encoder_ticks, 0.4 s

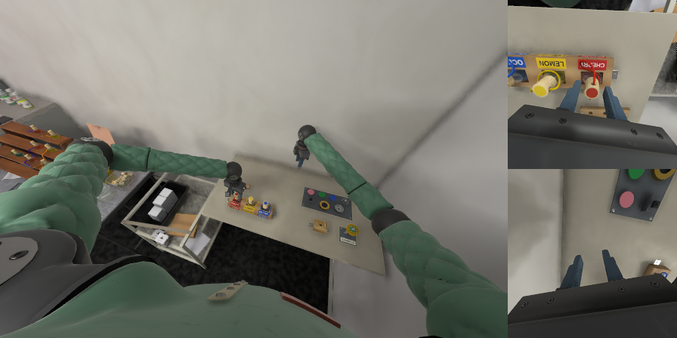R joints 45 19 -50 78 43 -97 -68, 864 -87 171, 0 0 -100, -95 -31 0, 36. L joints 62 50 -100 109 60 -67 -130, 617 229 88, 0 0 -100, 29 96 0, 41. Torso joints 944. Base. Camera 142 19 904, 63 15 -76, 22 -98 0
2559,2260,1485,2933,2539,939,1275,36,2750,2614,905,3285,2726,1288,570,41,944,0,0,2048

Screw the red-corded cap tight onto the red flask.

2558,2260,1484,2933,2539,940,1275,36,2721,2622,955,3295,2722,1259,886,41,945,0,0,2048
